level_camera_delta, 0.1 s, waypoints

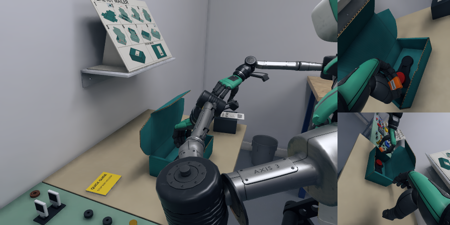R 243 347 990, -33 94 -3, -70 -26 -67, 76, tips 15 1 125, 21 92 126, 4 93 126, -13 93 122, -28 94 108. L 79 404 698, 0 100 0, 47 0 -88, 29, tips 15 -23 124, 21 -67 126, 4 -67 125, -12 -67 122, -27 -64 109. Base. Camera 521, 0 37 93, 100 -1 0

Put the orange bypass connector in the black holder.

R501500501500500500501t500499500i500500500m500501500r500500500l500500500 L500510600499443501486t500483496i500510497m500504499r500503499l500499500 B500500500
